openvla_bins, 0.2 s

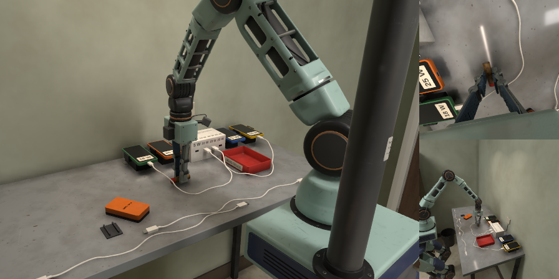R -89 109 1072, -3 93 36, 60 30 -74, 17. Base. Camera 1316, 3 -93 -36

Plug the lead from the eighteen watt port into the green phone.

128 130 129 128 128 128 22 128 128 128
